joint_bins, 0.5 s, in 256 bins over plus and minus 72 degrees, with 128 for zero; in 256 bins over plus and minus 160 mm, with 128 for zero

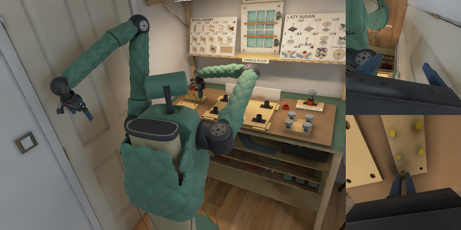R joints 106 9 -110 80 -72 76 -17, 828 145 71, 0 0 -100, 99 -12 0, 12. L joints 157 -3 24 134 20 84 13, -119 426 426, 32 12 -94, 6 99 15, 110. Torso joints 573. Base. Camera -825 -530 991, 74 44 -51, 43 -89 -14

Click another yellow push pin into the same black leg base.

135 141 129 137 131 133 124 0 128 128 128 128 128 128 128 255 128 128 128 128
